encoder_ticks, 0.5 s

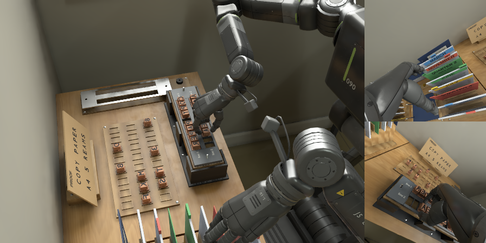R joints 75 54 -89 131 -144 84 -92, 415 -187 93, 0 0 -100, 99 -14 0, 13, tips 15 27 124, 15 68 125, 7 44 64, -10 42 57, -22 42 52. L joints 78 37 -40 97 52 -105 37, 551 229 324, -1 0 -100, -100 0 1, 96, tips 15 12 123, 21 -106 124, 4 -106 125, -13 -107 122, -28 -104 102. Torso joints 282. Base. Camera 777 508 1015, -25 -61 -75, -93 37 1
2902,2666,1034,3539,412,3007,1004,13,15,27,124,15,68,125,7,44,64,-10,42,57,-22,42,52,2939,2471,1593,3154,2641,857,2471,96,15,12,123,21,-106,124,4,-106,125,-13,-107,122,-28,-104,102,282,0,0,2048

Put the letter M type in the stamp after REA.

2958,2619,1077,3437,496,2999,931,15,15,27,124,15,68,125,6,43,73,-10,40,65,-21,39,58,2939,2470,1592,3152,2641,858,2471,96,15,12,123,21,-106,124,4,-106,125,-13,-107,122,-28,-104,102,282,0,0,2048
